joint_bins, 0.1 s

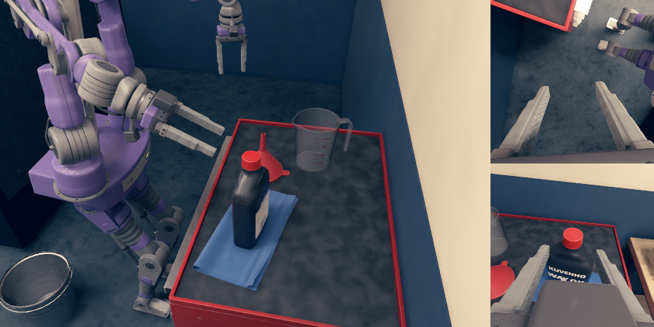R joints 42 -18 85 64 46 -71, 437 -378 259, 90 2 -44, 2 -100 0, 62. L joints -3 -10 79 0 82 117, 349 157 152, 0 0 -100, -91 -40 0, 62. Torso joints 290. Camera 625 -988 712, -16 76 -63, 98 20 -1

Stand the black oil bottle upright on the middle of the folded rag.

129 127 126 129 129 127 197 128 128 128 128 128 128 198 128
